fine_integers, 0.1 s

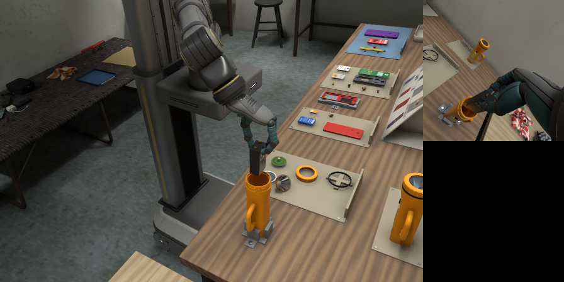R 491 -398 1037, 0 1 -100, 100 6 0, 17, tips 13 22 105, 18 51 106, 3 52 105. Camera 766 -883 1460, -51 63 -59, 81 58 -8
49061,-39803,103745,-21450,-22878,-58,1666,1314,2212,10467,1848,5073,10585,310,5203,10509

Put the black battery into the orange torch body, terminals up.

49184,-40109,102508,-21619,-22868,-143,206,1631,4314,9764,1700,3560,9984,344,4660,10218
